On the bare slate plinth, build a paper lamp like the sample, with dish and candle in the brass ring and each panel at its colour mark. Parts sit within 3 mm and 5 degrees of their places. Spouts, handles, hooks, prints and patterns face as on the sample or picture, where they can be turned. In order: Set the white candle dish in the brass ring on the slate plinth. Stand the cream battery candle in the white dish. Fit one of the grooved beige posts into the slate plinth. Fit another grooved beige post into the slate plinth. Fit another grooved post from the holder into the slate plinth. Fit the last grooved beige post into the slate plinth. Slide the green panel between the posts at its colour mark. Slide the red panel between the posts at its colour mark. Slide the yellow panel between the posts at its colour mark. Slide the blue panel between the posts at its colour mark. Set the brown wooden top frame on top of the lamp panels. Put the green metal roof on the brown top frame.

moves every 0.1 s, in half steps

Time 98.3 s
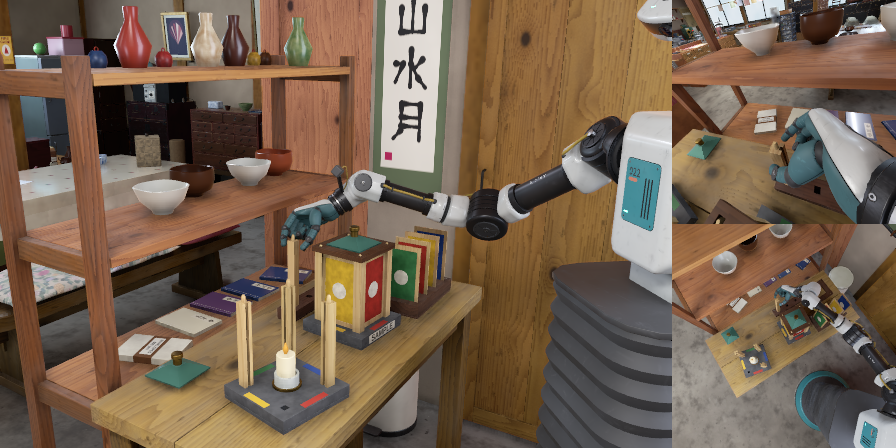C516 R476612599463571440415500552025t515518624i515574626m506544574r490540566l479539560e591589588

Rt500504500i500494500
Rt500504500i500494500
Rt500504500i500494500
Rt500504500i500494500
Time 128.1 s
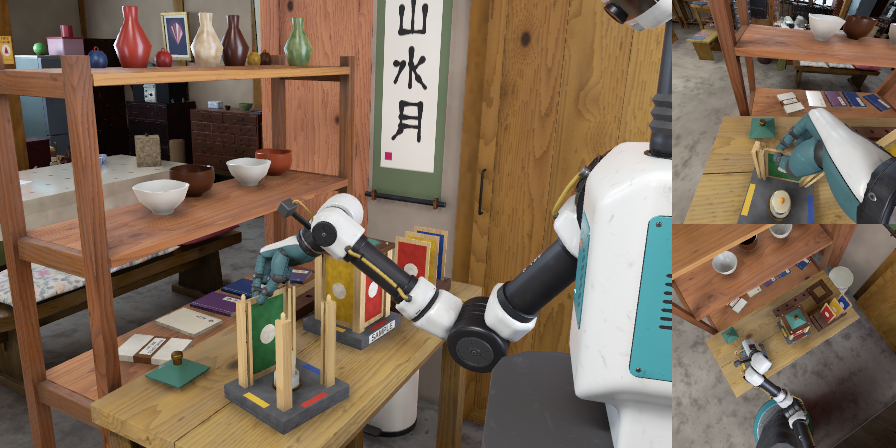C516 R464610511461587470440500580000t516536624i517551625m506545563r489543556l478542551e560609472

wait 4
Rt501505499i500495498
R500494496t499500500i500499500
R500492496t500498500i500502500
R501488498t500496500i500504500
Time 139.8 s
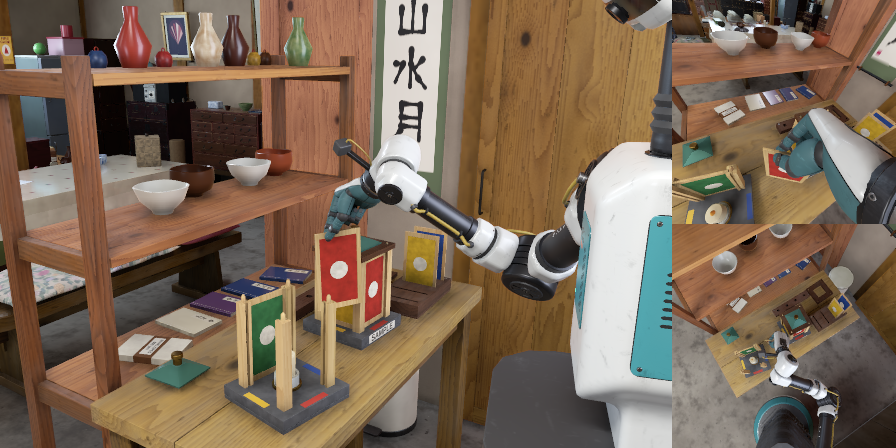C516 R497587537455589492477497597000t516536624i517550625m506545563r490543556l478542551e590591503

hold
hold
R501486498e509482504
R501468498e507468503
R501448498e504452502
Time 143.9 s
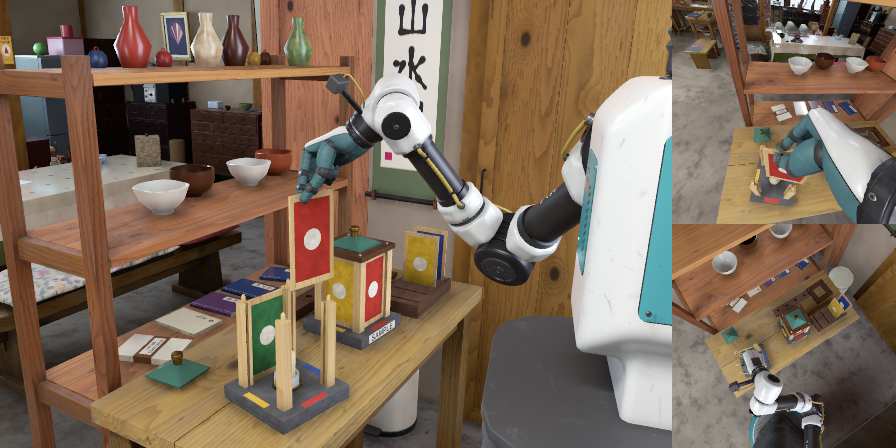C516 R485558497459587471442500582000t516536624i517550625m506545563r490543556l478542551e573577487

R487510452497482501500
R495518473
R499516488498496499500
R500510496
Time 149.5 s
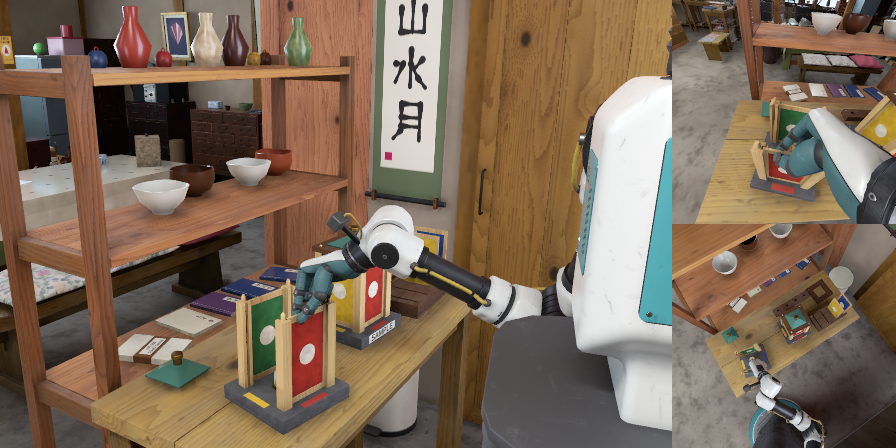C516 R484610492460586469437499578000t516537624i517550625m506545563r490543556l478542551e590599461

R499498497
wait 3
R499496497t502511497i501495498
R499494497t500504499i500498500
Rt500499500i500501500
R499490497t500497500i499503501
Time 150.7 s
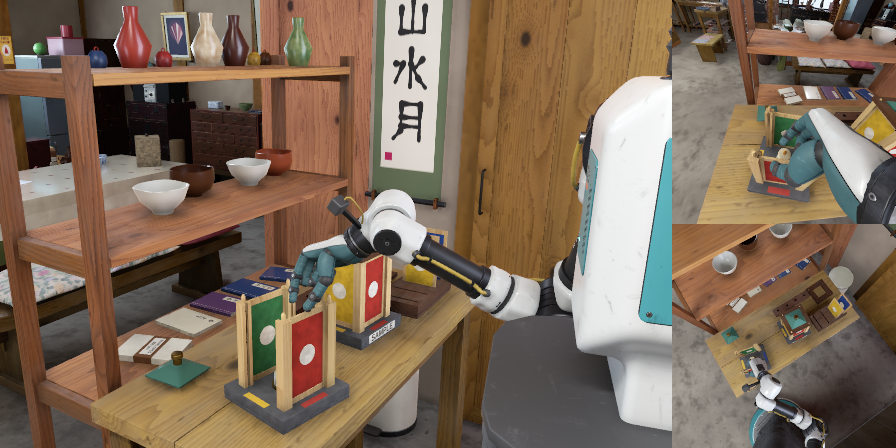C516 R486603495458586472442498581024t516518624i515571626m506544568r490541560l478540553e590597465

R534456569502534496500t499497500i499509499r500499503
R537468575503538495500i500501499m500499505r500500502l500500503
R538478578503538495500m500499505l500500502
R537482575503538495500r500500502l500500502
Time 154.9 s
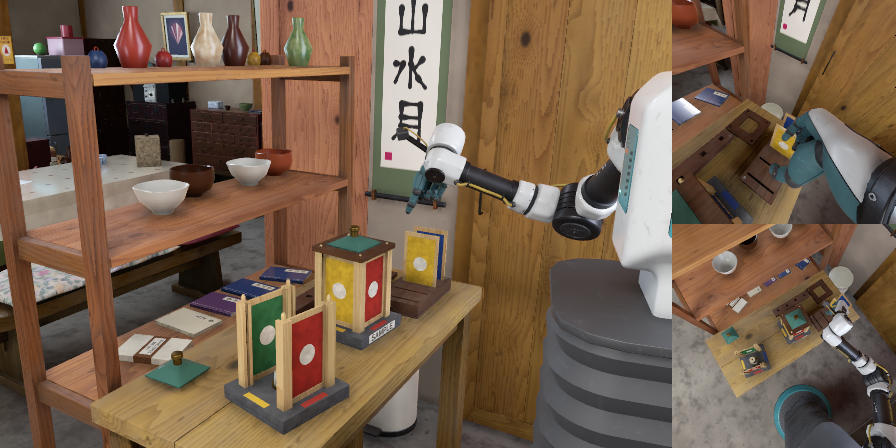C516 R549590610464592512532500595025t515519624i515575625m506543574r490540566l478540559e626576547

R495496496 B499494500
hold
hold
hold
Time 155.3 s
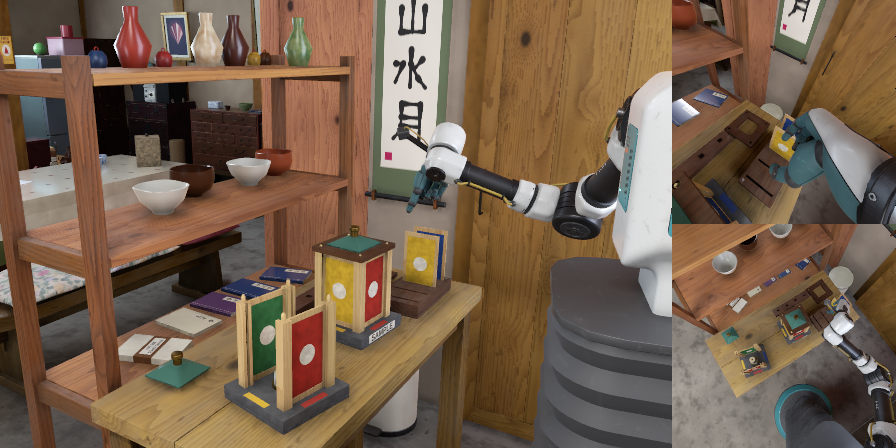C516 R549590611464592512532500595025t515519624i515575625m506543574r490540566l478540559e627576548

hold
hold
hold
hold
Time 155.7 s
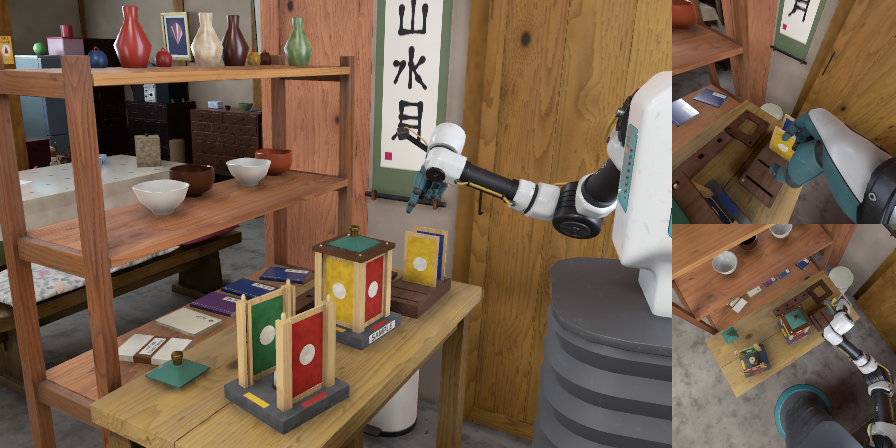C516 R549590611464592512532500595025t515519624i515575625m506543574r490540566l478540559e627576548

hold
R501498498
R506506512500506500500
R514516527499514497500
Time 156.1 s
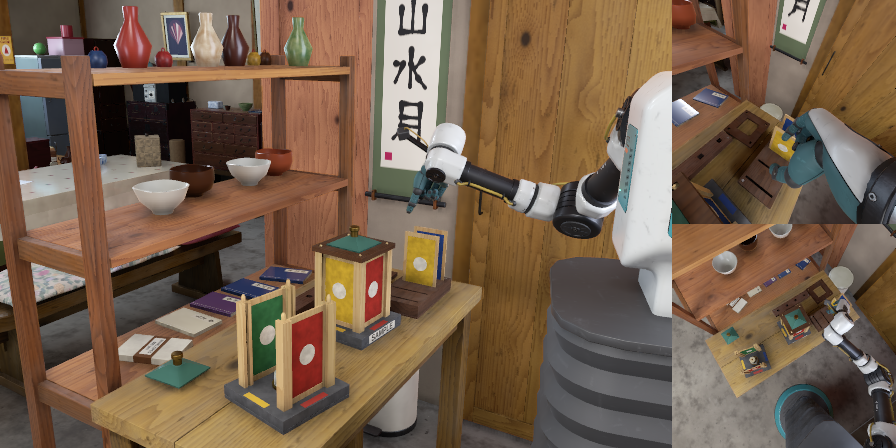C516 R550591612464592513533500595025t515519624i515575625m506543574r490540566l478540559e627576548

R522528546499522497500
R527536559499526497500
R531542566499530497500
R532542564497530496500
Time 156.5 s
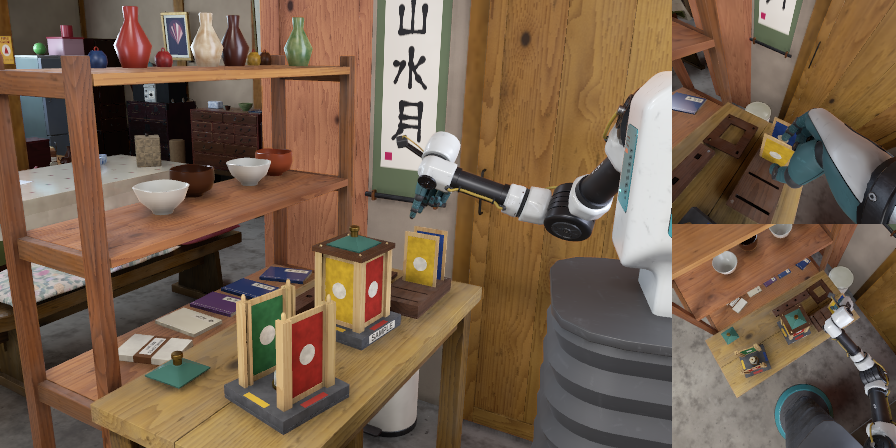C516 R555598623468593517548500588025t515519624i515575625m506543574r490540566l478540559e622577547

R528534553499526497500
R521524541501518498500
R513514524501512498500
R508506515501508498500
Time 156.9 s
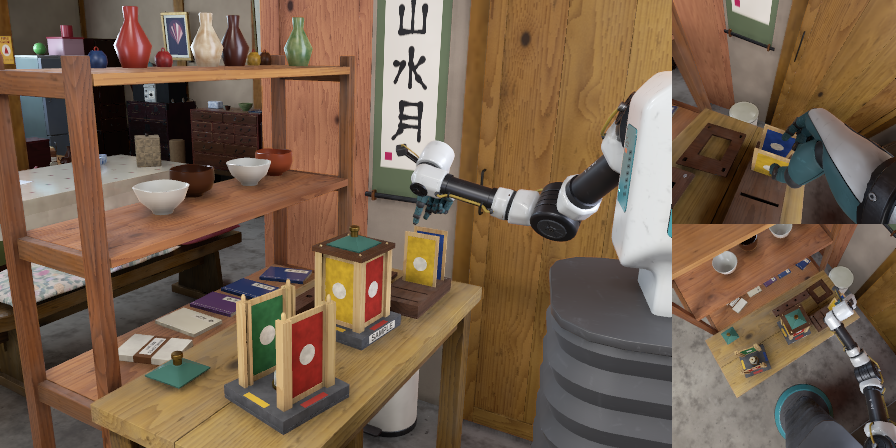C516 R559604633472594520559500581025t515519624i515575625m506543574r490540566l478540559e615577547

R505502504
R503498499500502500500
hold
hold
R501496498
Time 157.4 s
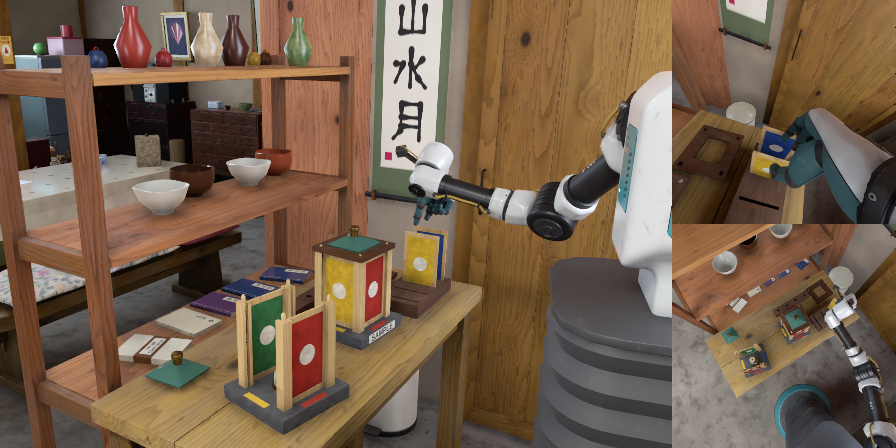C516 R560605634473594521561500579025t515519624i515575625m506543574r490540566l478540559e614576547

hold
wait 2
R496514500t500504500i500496500
R489532504
R486546507t500504500
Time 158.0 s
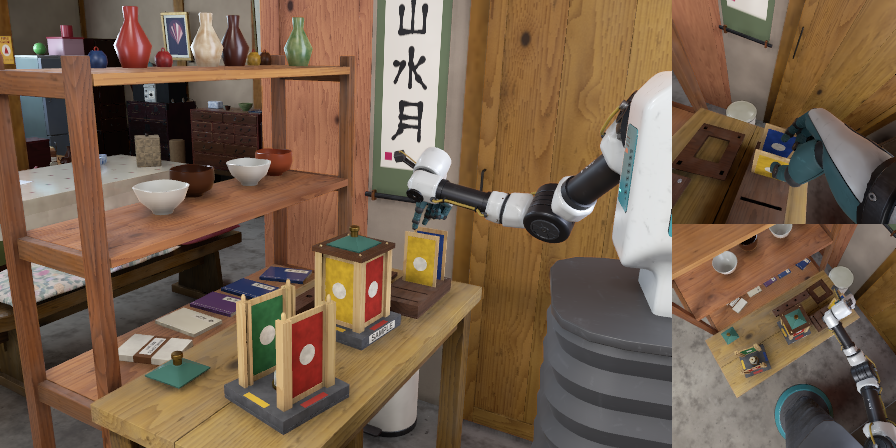C516 R558609634473594521561500579021t515522624i515572625m506543574r490540566l478540559e612577546

R485544508t500503500i500496500
R490534506t500503500i500496500
R494520504t500503500
Rt500503500i500496500
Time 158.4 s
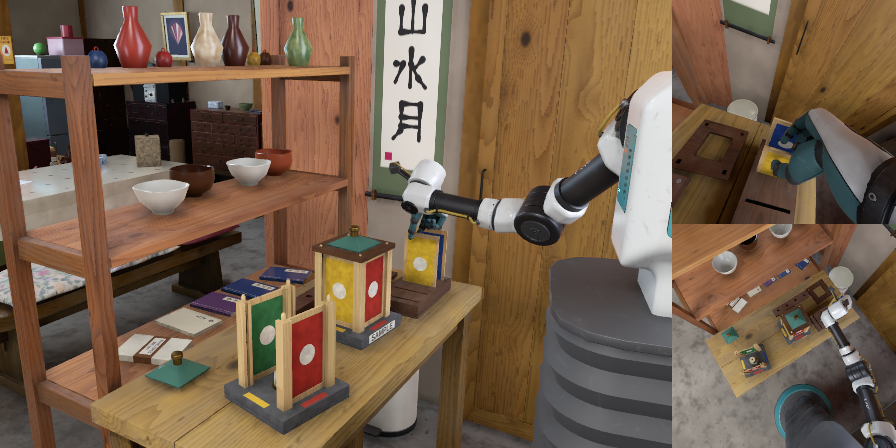C516 R556616636473594521561500579016t515525624i515569625m506543574r490540566l478540559e607578544

Rt500503500i500496500
Rt500503500i500496500
Rt500498500i500496500
Ri500496500
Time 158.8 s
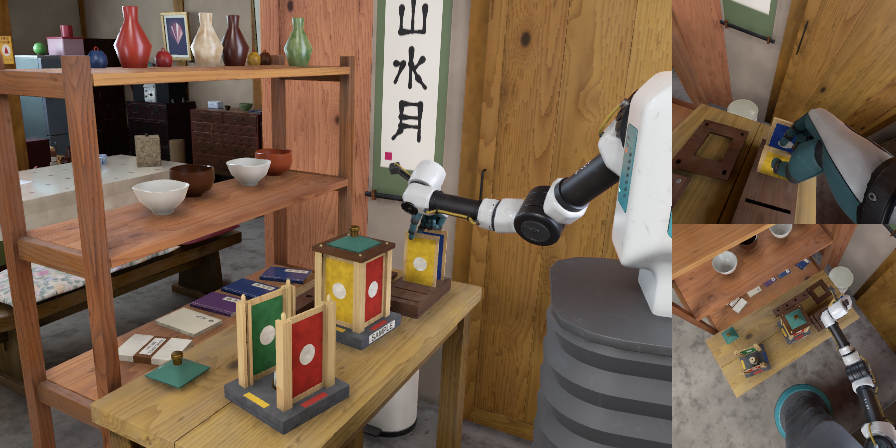C516 R556616636473594521561500579012t515526624i515564625m506543574r490540566l478540559e607578544

Ri500496500
Ri500496500
Ri500496500
Ri500496500
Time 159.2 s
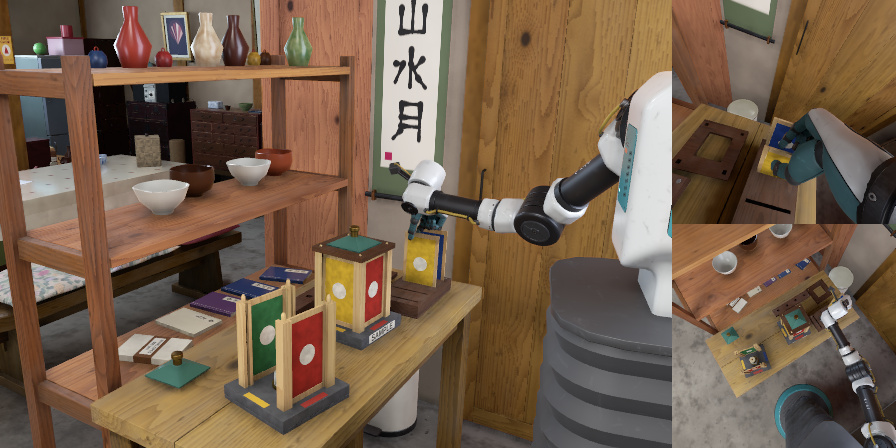C516 R556616636473594521561500579012t515524624i516559625m506543574r490540566l478540559e607578544

Ri501495500
Ri501495500
Ri501495500
Ri500495500
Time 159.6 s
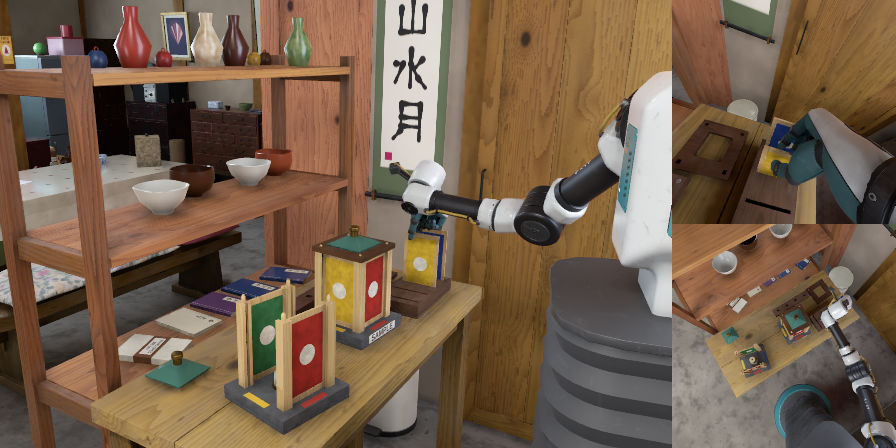C516 R556616636473594521561500579009t515524624i517554626m506543574r490540566l478540559e607578544

Rt500503500i500498499
Rt501508499i501494498m500500498r500500499l500500499
R502496496t500506500i500498499m500501500r500501500l500499501
Rt500505500r500501500
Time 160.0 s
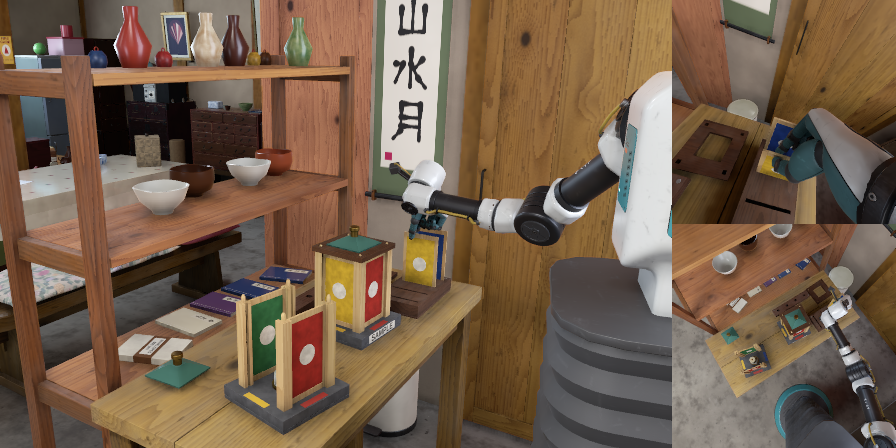C516 R556616636473594521561500579001t515529624i517546624m506544573r490540566l478539559e607578544

Rt499500500i500499500m500500501r500500501
Rt500504499i501494498m500500499r500500499l501500499
Rt501508498i502490496m500500497r500500497l501500497
Rt501510497i502489495m500500497
Rt501511497m500500497r500500497l501500497
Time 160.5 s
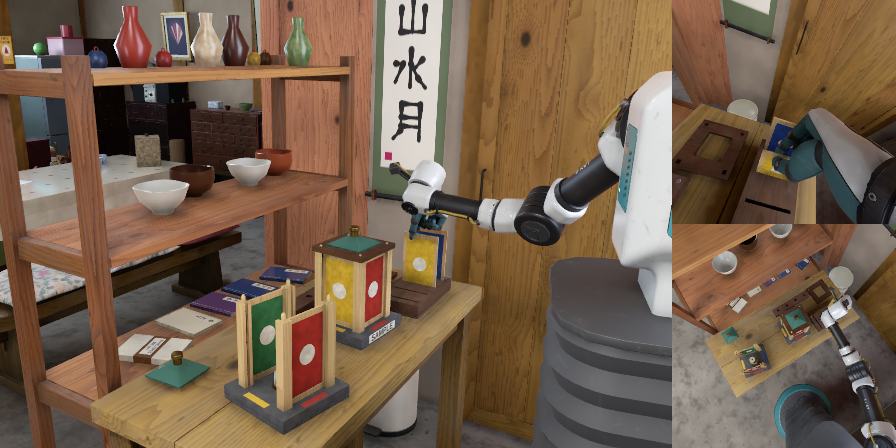C516 R556616636473594521561500579000t515530624i519544623m506544572r490541564l479539557e607578544

Rt501511497i501492496m500500497r500500497l501501497
Ri500491496m500500497
Rm500500497r500500497l500500498
Rm500500497r500500497l500500498
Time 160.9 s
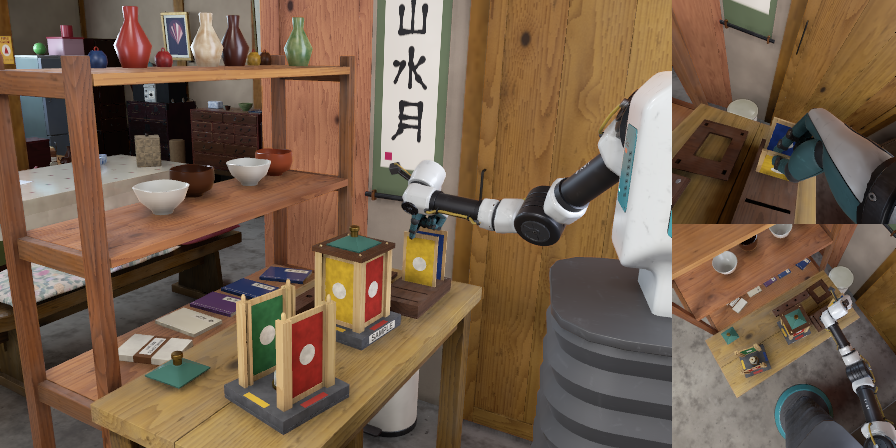C516 R556616636473594521561500579000t516531624i521545624m506544568r490540561l479539555e607578544

hold
Rm500500497r500501497l500501498
R502492496
R502472496
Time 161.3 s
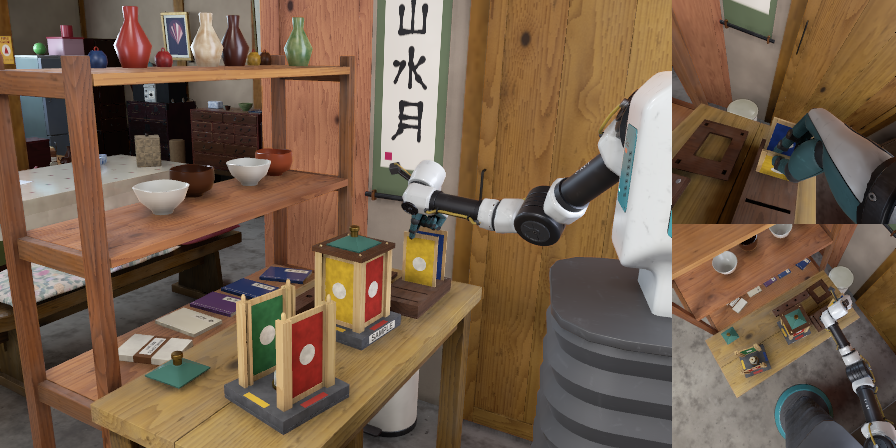C516 R556616636473594521561500579000t516531624i521544624m506544565r490541557l479540552e607578544

R502444496t502511497m500501498r499501499l500501499
R499412497
R495390497502498501500
R481378493502494501500r500501499l500501499
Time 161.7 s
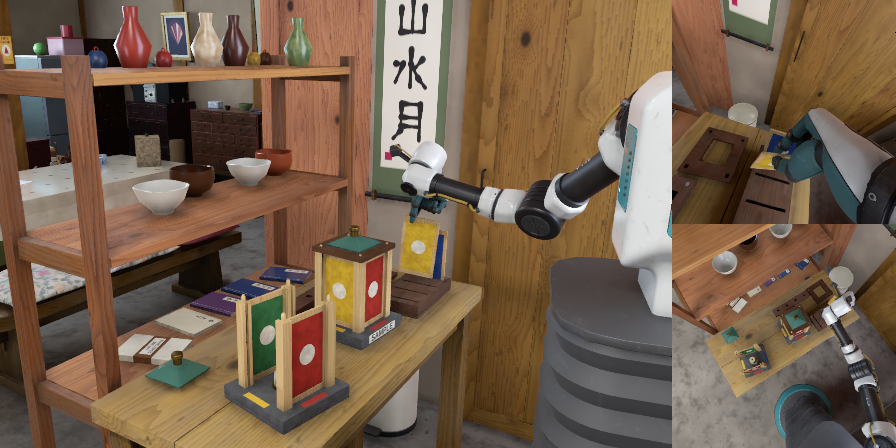C516 R556602636473594521561500579000t516531624i521544623m506545563r490542557l478541551e608575547

R470380488502492501500
R450384483502488501500
R437394479501484503500
R422404474501480503500
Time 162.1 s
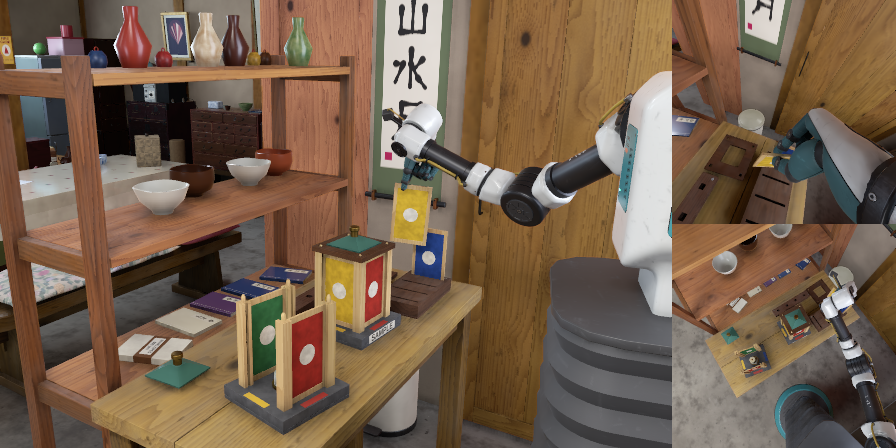C516 R547580633470593520554500584000t516531624i521544623m506545563r490542556l478542551e599568549

R415416473503480504500t504511497r500501500
R407422471503478504500
R405426471503476504500
R405426468503474504500
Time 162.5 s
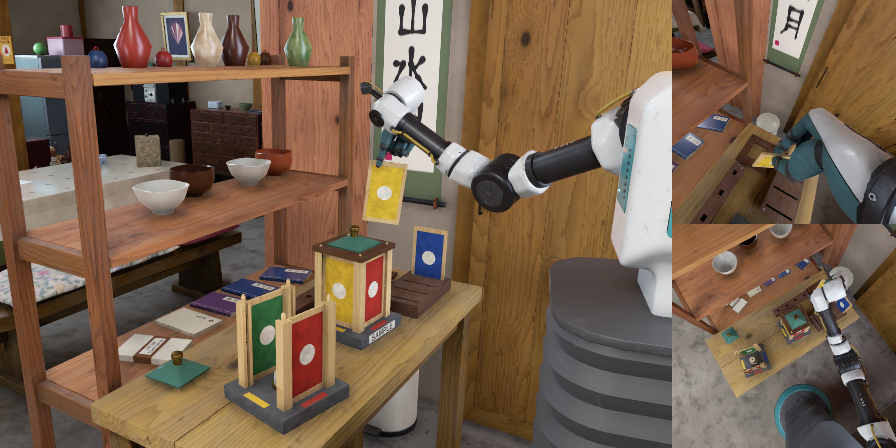C516 R529565628465592516541500591000t516531624i521544623m506545563r490543556l478542551e583560545

R407428463503472504500
R409430454502468505500
R412436447502464505500
R420446440503460504500
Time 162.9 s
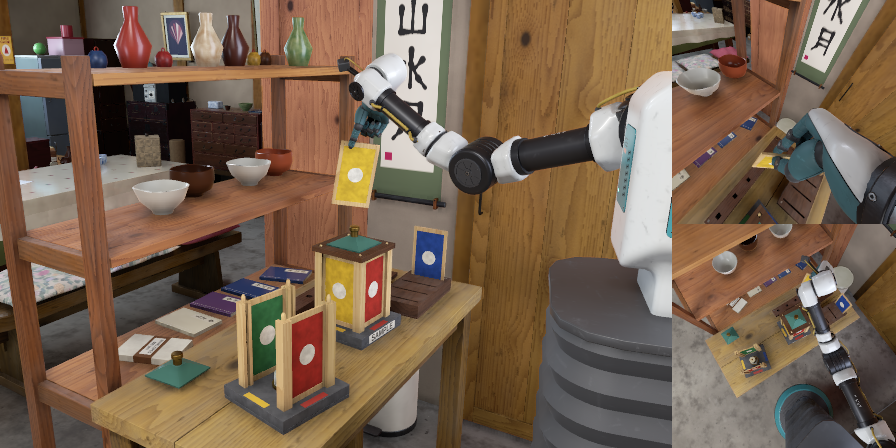C516 R510552620460591509521500598000t516531624i521544623m506545563r490543556l478542551e571551540

R428454433503458504500
R441464428501458503500
R451474426499458502500
R463484425500458500500
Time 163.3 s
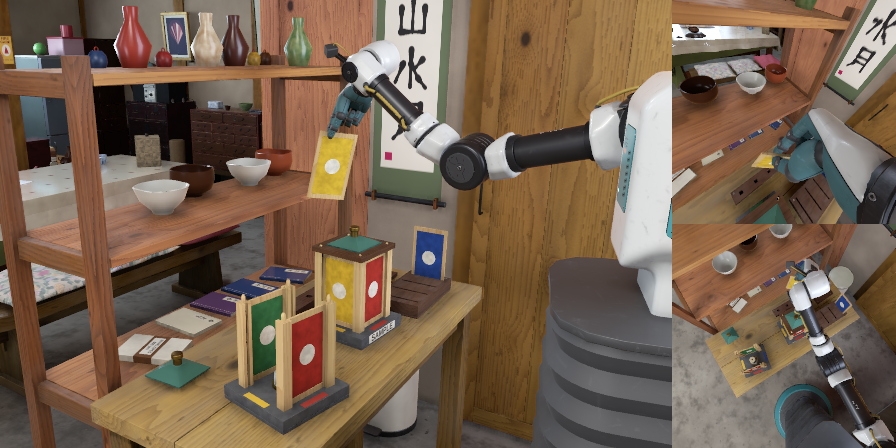C516 R497545607458591498493499600000t516531624i521544623m506545563r490543556l478542551e566549536

R471492422500458500500
R478498421501458498500
R482502421501458498500
R482504421501456498500
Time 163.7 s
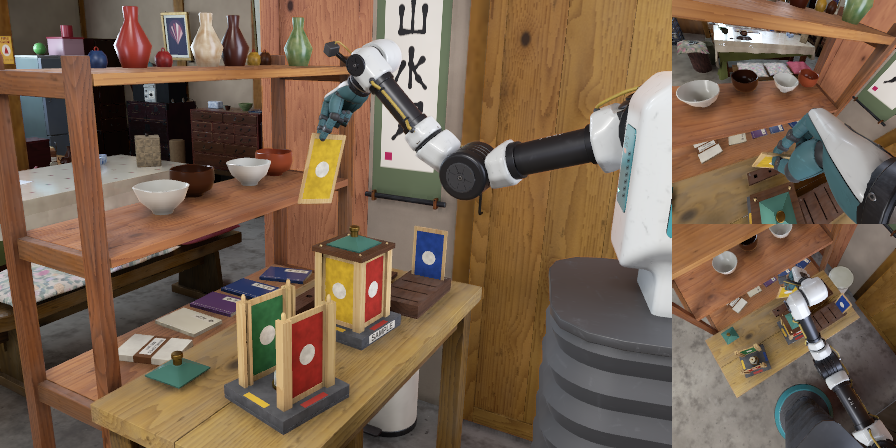C516 R492545591461591487465498594000t516531624i521544623m506545563r490543556l478542551e566554533

R482504421500456500500
R481502418500458500500
R483502419500458500500
R481502418500458500500
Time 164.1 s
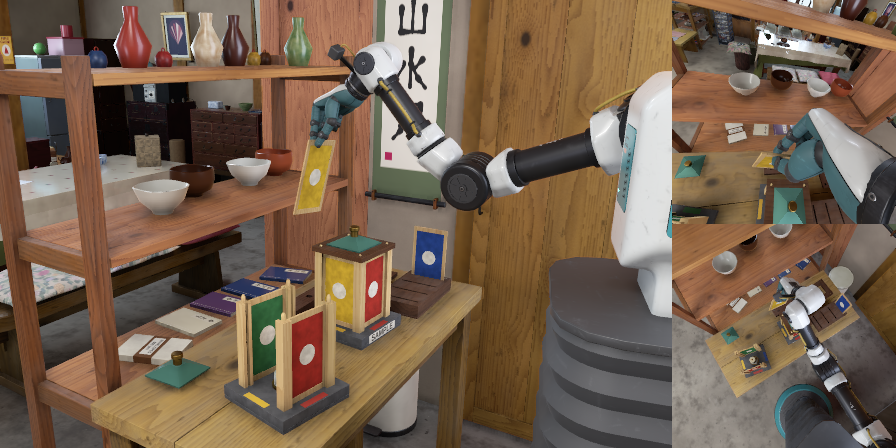C516 R489546576467592477440498580000t516531624i521544623m506545563r490543556l478542551e566558530

R481504418501456498500
R481502418503458499500
R483502419502458501500
R481502418500458500500
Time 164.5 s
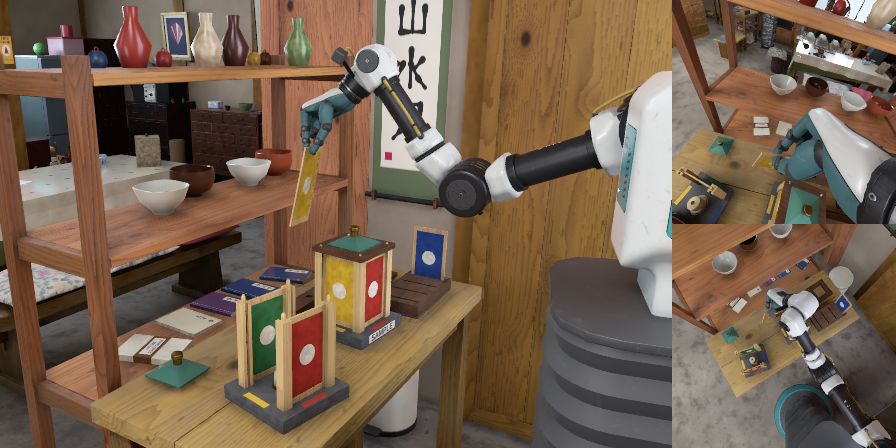C516 R485548560475592470419497559000t516531624i521544623m506545563r490543556l478542551e564560526

R481504418500456500500
R481504418500458500500
R482502421502458501500
R481502418503458499500
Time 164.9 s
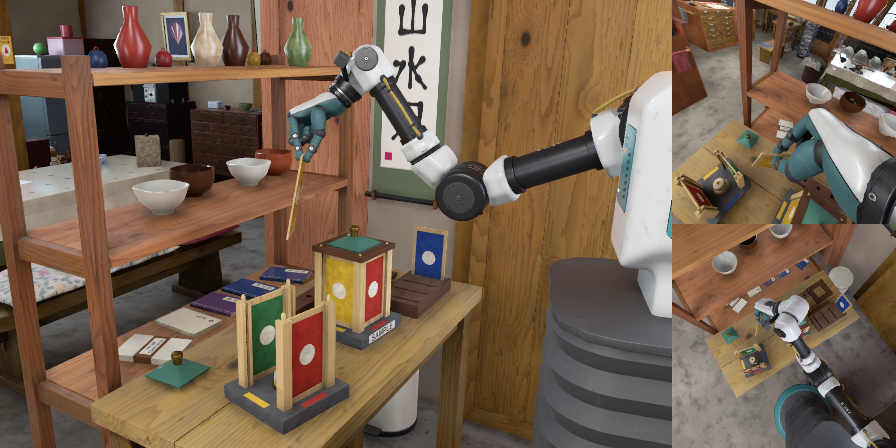C516 R482549544484592465406497534000t516531624i521544623m506545563r490543556l478542551e561560521

R480502417502458501500
R481504418500458500500
R481502418502458501500
R481502418502458501500
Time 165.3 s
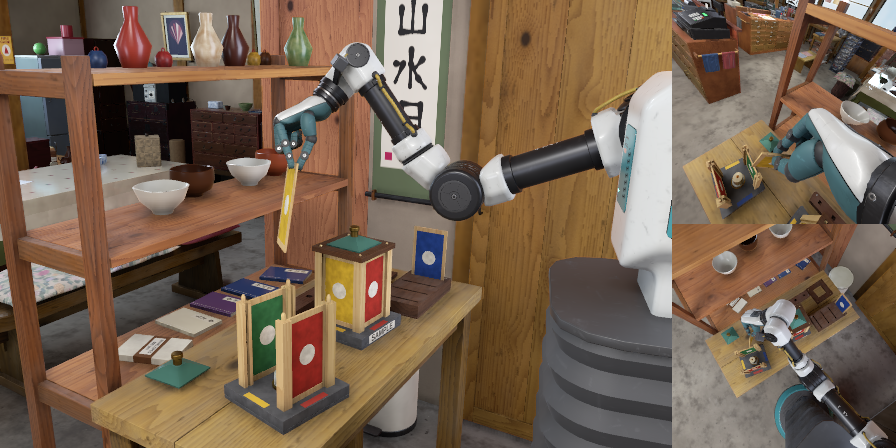C516 R478550528495593463400497505000t516531624i521544623m506545563r490543556l478542551e556558515

R482502416502458501500
R482504416500458500500
R482504416502458501500
R482504416502458501500
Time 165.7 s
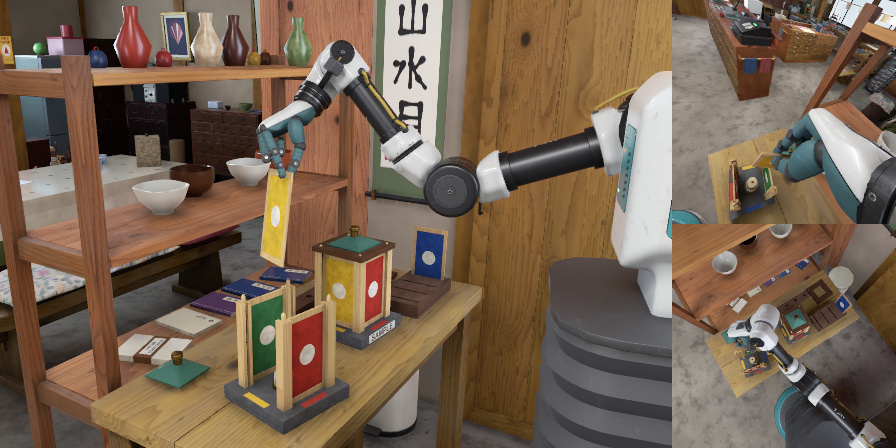C516 R475552513506593464403497477000t516531624i521544623m506545563r490543556l478542551e552555508

R482504416502458501500
R481508418500458500500
R482514421501460503500
R486526431501466503500
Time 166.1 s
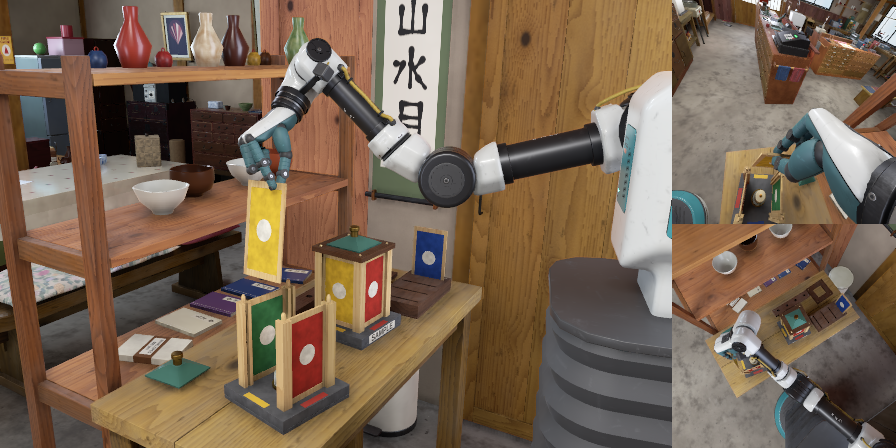C516 R471554497515593467413496450000t516531624i521544623m506545563r490543556l478542551e548549500

R490534447501474503500
R495532469500486500500
R499524488
hold
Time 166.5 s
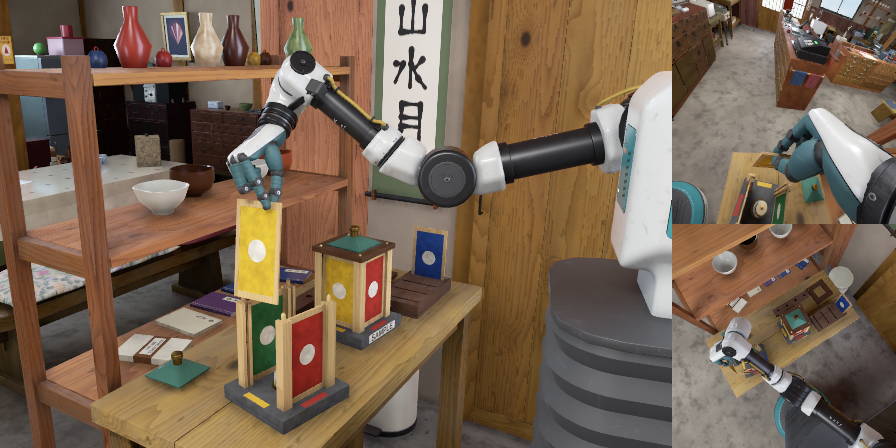C516 R470560490518593469420496440000t516531624i521544623m506545563r490543556l478542551e547549497

R503504499
hold
R502498496
hold
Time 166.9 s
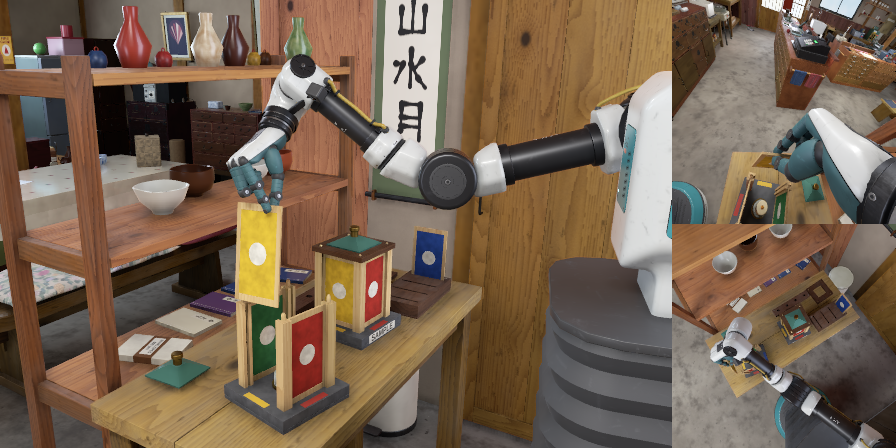C516 R470561491518593469420496440000t516531624i521544623m506545563r490543556l478542551e547549497

hold
R503496495504504500500
R503498495510508498500
R502500492517514497500
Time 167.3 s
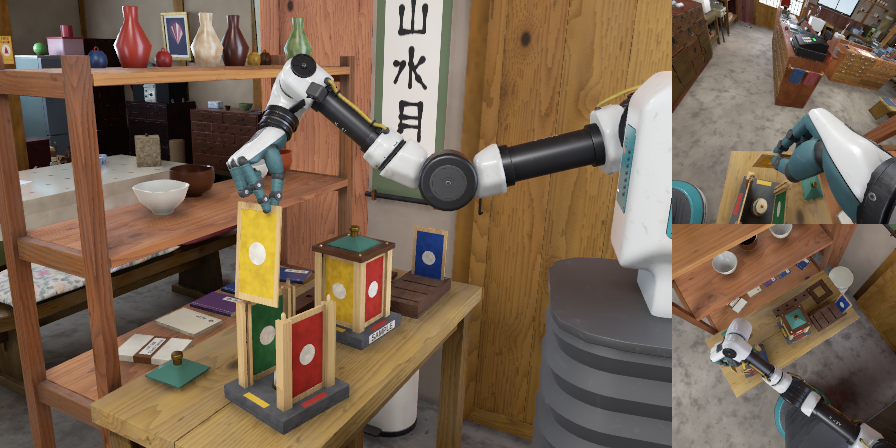C516 R470561490518594471418498442000t516531624i521544623m506545563r490543556l478542551e547550495

R502500492520516494500
R502498490519514493500
R502498492516512494500
R501498494511508496500
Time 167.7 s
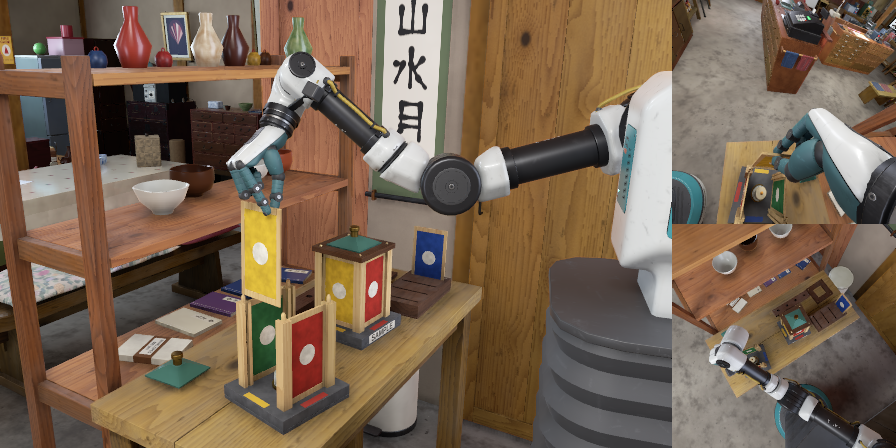C516 R470562490519596481413508450000t516531624i521544623m506545563r490543556l478542551e547550490

R502498496507506499500
hold
hold
hold
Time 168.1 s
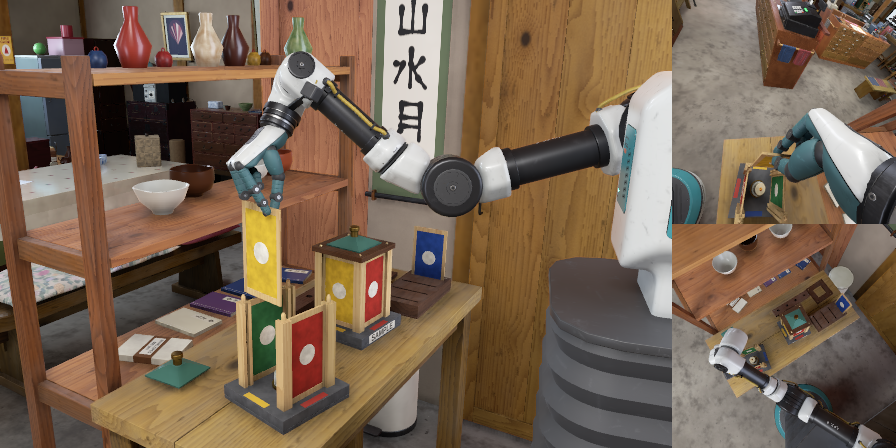C516 R470562490519597483412509453000t516531624i521544623m506545563r490543556l478542551e547550488

hold
hold
hold
R502498496501500498500
R501500498503502499500
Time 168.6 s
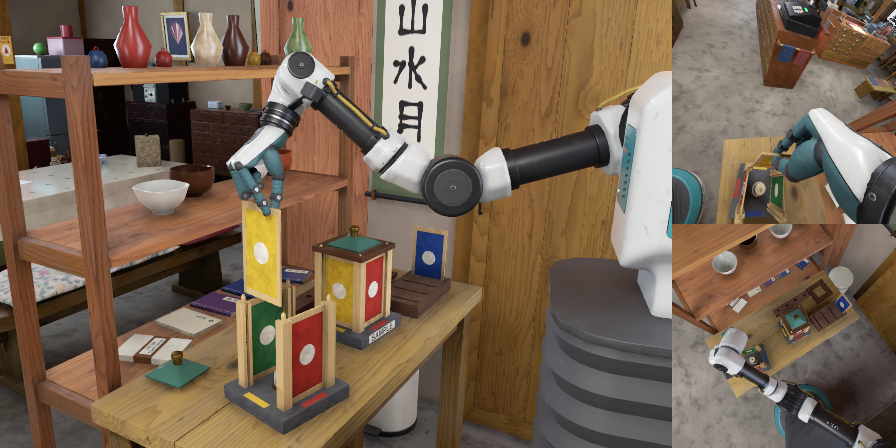C516 R470562490520597483412510453000t516531624i521544623m506545563r490543556l478542551e547550488

hold
R502502496
R502514496
R502524496
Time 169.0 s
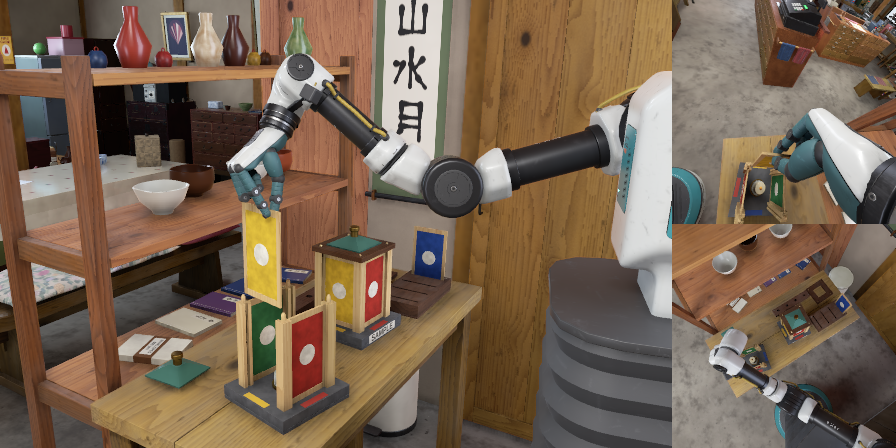C516 R470564490520597484412510454000t516531624i521544623m506545563r490543556l478542551e547551488

R501520498
hold
hold
hold
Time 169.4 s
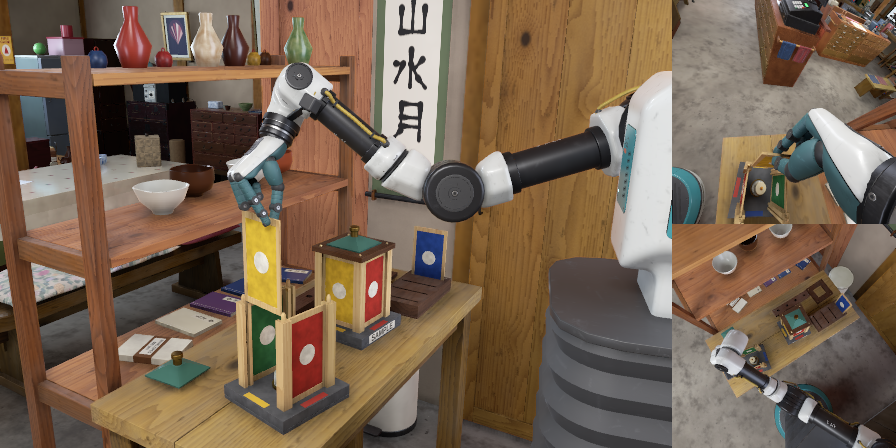C516 R470567490520597484412510454000t516531624i521544623m506545563r490543556l478542551e547552487

hold
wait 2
R501502498
R501506498
hold
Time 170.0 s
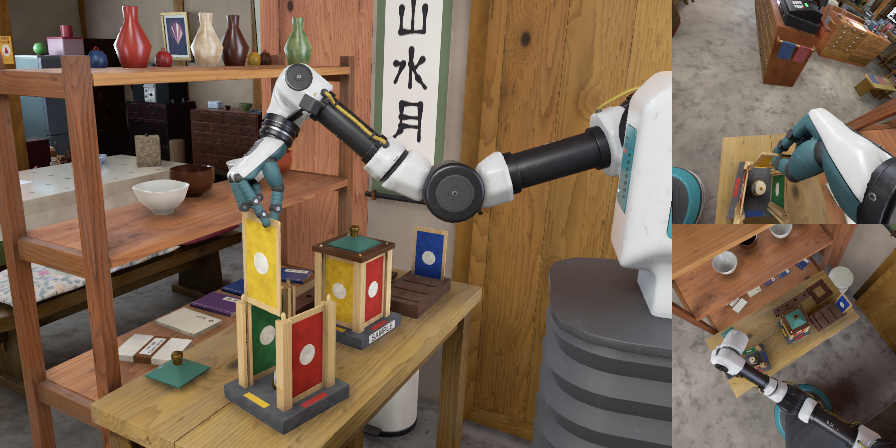C516 R470567490520597484412510454000t516531624i521544623m506545563r490543556l478542551e547553488

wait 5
R502498496
hold
hold
R502498496
hold
hold
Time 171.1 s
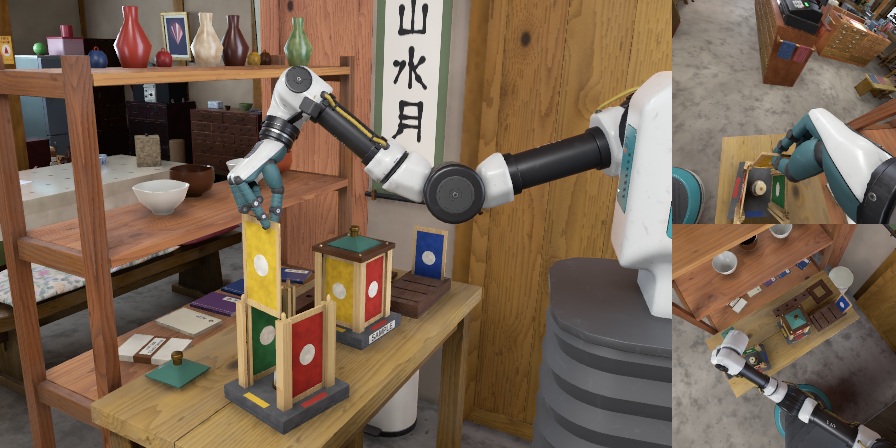C516 R470568490520597484412510454000t516531624i521544623m506545563r490543556l478542551e548553487

hold
R504512497
R504528497
R504550497
R502562496
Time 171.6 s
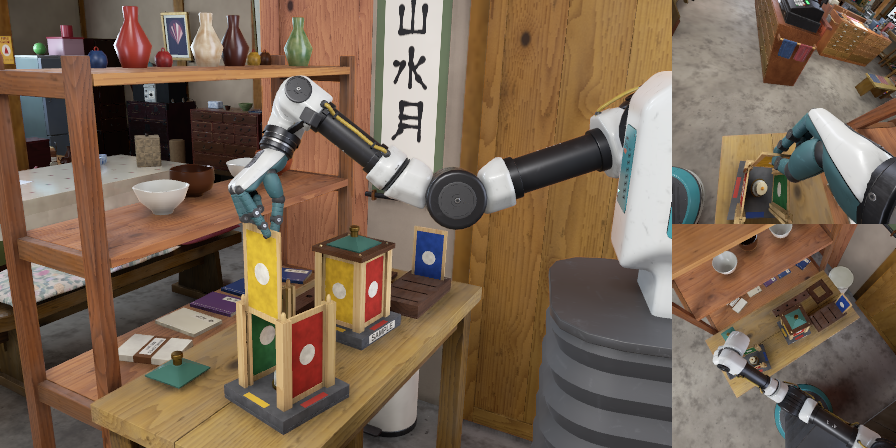C516 R470573490520597484412510454000t516531624i521544623m506545563r490543556l478542551e549556487

R502574496
R502576496
R503576499
R503578499
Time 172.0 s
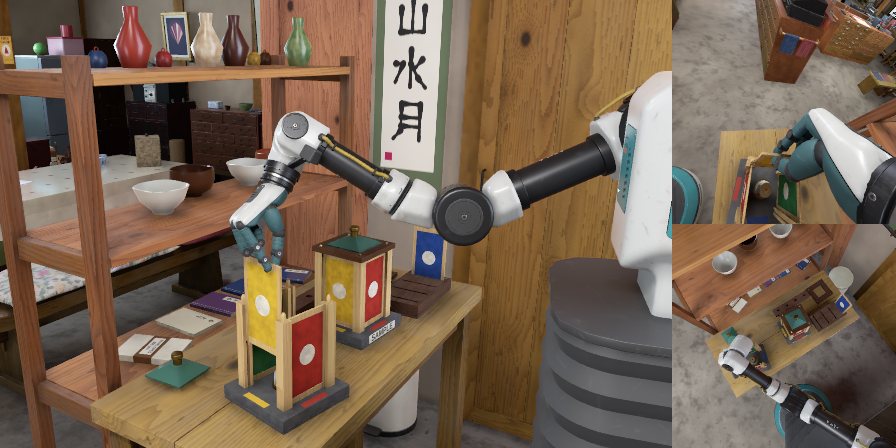C516 R470589490520597484412510454000t516531624i521544623m506545563r490543556l478542551e552563486

R503576499
R504576497
R504568497
R502556496
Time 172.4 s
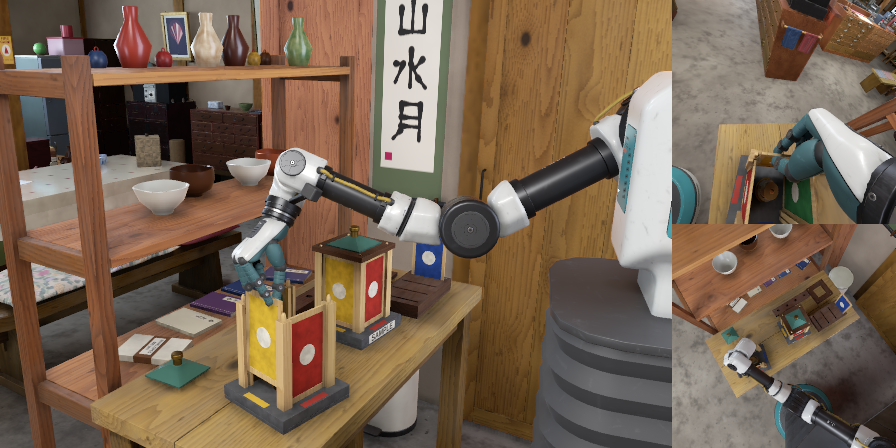C516 R470604490520597484412510454000t516531624i521544623m506545563r490543556l478542551e555568486

R501538498
R501522498
R503508499
R502500496
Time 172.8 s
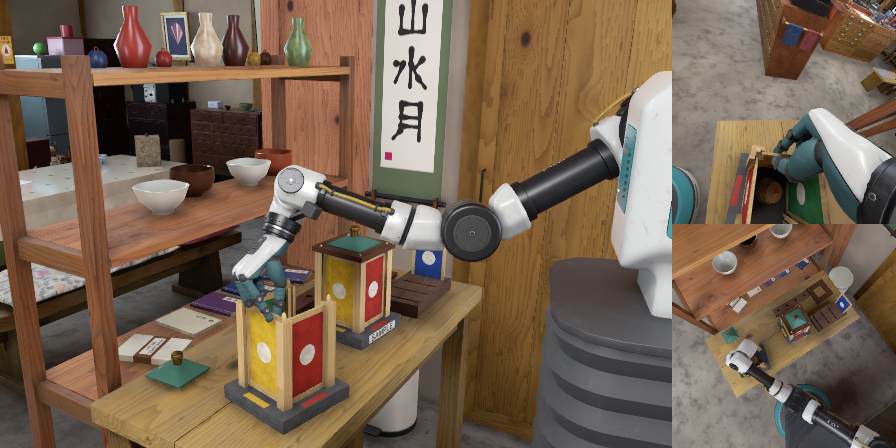C516 R470610490520597484412510454000t516531624i521544623m506545563r490543556l478542551e555569486

hold
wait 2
Rt502506499i498495498
R501494498t499500500i500501500
Rt500498500i501502501
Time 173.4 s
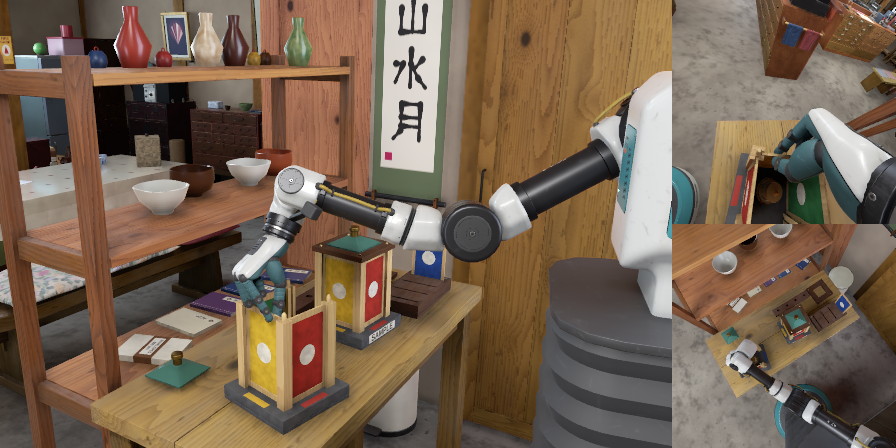C516 R470610490520597484412510454000t515529624i520544623m506545563r490543556l478542551e555569486

R503490499t501496500i502504502
R503474499t501490500i501514502m500499503r500499502l500499501
R507456503500502500500t500481500i499531501m500499507r500500504l501498505
R520446523497514501500t499487500i498525501m500498508r500499504l500499504
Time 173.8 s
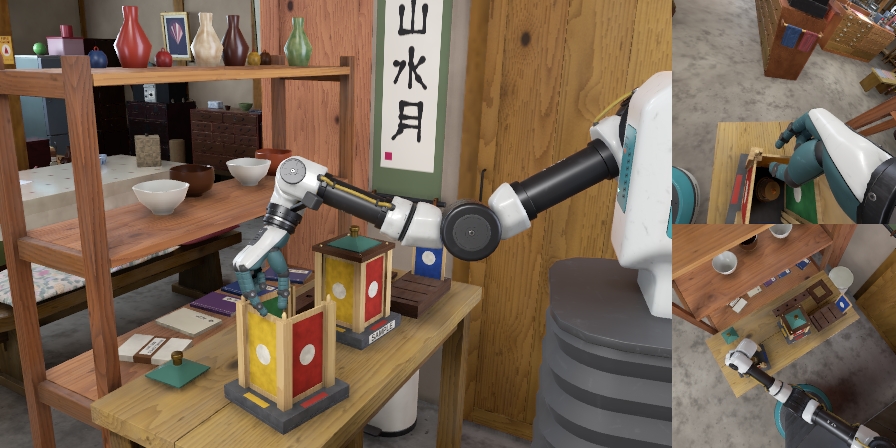C516 R471605491519597484411510455022t516517624i521564626m506544567r490543559l478540553e555569486

R537450548496528500500t499496500i496518500m500499507r500497504l501498504
R549464565496538500500t499505500i495506500m500500505r500497504l500499504
R551476571496540500500r500500503l501499504
R551486571494540499500r500501504l500500504
